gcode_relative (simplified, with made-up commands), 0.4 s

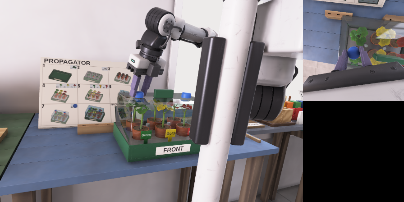R 450 258 186, 28 18 -94, 54 -84 0, 32. Base. Camera -192 327 301, 96 -17 -21, -16 -98 8

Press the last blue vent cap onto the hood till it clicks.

G91 G1 X-0.3 Y0.2 Z-9.3 A0.0 B0.0 C0.0 S0.3
